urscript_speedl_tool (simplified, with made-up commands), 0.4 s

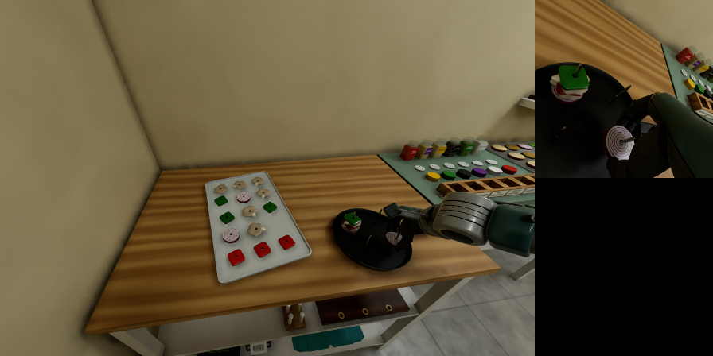R 349 461 334, 0 100 -1, 25 1 97, 42, tips 15 17 124, 24 74 125, 7 75 125, -10 41 58, -22 42 52. Base. Head -14 37. Camera 1373, 0 61 79, 100 0 0

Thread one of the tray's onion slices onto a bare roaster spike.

speedl(in_tool([0.001, 0.001, 0.059, 0.00, 0.00, 0.00]), a=5)
rq_move(183)
set_thumb([0.000, 0.000, 0.000])
set_index([0.000, 0.000, 0.000])
set_middle([0.000, 0.000, 0.000])
set_ring([0.000, 0.000, 0.000])
set_little([0.000, 0.000, 0.000])
set_base([0.000, 0.000, 0.000])
set_head([0.00, 0.00])
